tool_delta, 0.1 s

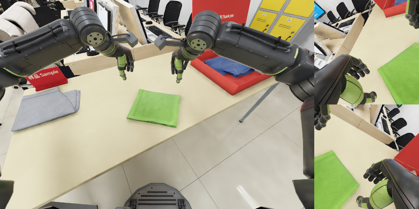R 80 298 422, 0 100 0, -14 0 99, 45, tips 15 17 124, 21 76 125, 4 77 125, -13 77 122, -27 79 110. L -124 294 436, 1 100 0, -25 0 -97, 45, tips 15 -17 125, 21 -76 125, 4 -77 125, -13 -77 121, -28 -79 110. Base. Head 0 49. Camera 523, 0 75 66, 100 0 0

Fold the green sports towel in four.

R501501500500500500501t500500500i500500500m500499500r500500500l500500500 L499500501500500500499t500500500i500500500m500500500r500500500l500500500 B503462545 E500500
